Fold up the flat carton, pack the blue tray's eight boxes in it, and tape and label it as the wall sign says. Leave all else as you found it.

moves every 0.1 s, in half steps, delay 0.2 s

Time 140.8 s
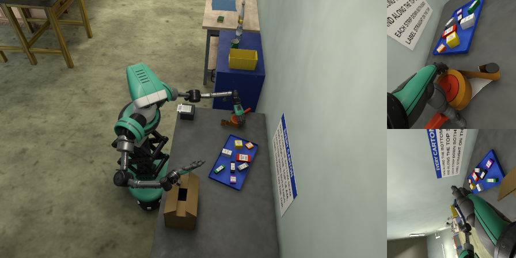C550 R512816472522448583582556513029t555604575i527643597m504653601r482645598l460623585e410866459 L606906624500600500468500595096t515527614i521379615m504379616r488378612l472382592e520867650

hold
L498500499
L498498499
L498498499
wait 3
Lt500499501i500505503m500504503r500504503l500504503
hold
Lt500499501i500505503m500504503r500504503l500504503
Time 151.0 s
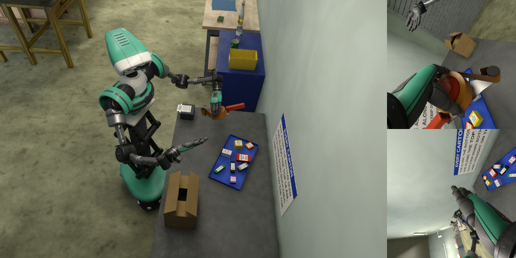C550 R512762472522448583582556513029t555604575i527643597m504653601r482645598l460623585e420816471 L553832572526592472541516590096t515511623i521392623m504394625r488396623l473404606e496831648

L432482419490534483500i498520505l501500500
L432480419490534483500
L432482419490536483500e499508452
L432480419490536483500
L433482418490534483500t498453502l500503501
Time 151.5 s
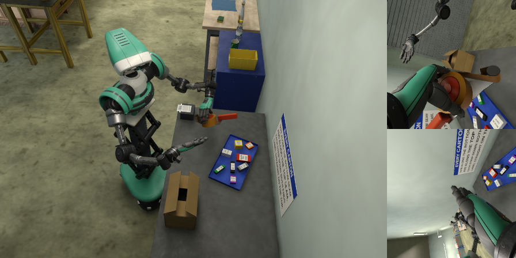C550 R512762472522448583582556513029t555604575i527643597m504653601r482645598l460623585e420816471 L534827548528585454571514569096t515511623i521392623m504394625r488396623l473403606e496833638

L434482418490534483500
L434482420490534483500r501508501l500501501
L434482420490534483500
L435482423490534483500
L439484429491532485500l501503501e514476460
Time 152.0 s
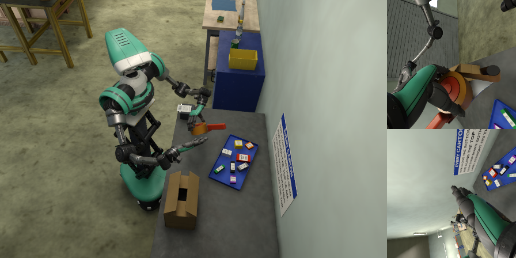C550 R512762472522448583582556513029t555604575i527643597m504653601r482645598l460623585e420816471 L517824527524577440590506544096t515511623i520392623m504394625r487396623l472404607e497832625

L453486446492524488500e521472481
L471490466495514491500e521474496
L486492486495506496500t497453502l501500500e513484501
hold
hold
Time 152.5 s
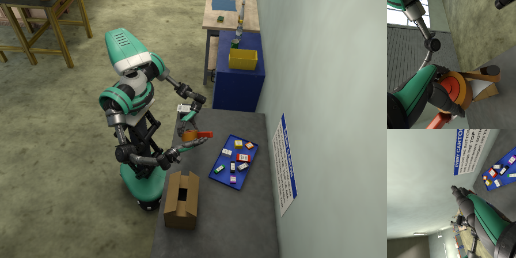C550 R512762471522448583582556513029t555604575i527643597m504653601r482645598l460623585e420816471 L508821516520572434596501529096t515511623i520392623m504394625r487396622l473404607e501826619

L499498502t496453502i499520505l500503501
hold
B500498501
Lm500523500l501500500 B499495504
B498491508
B497487512
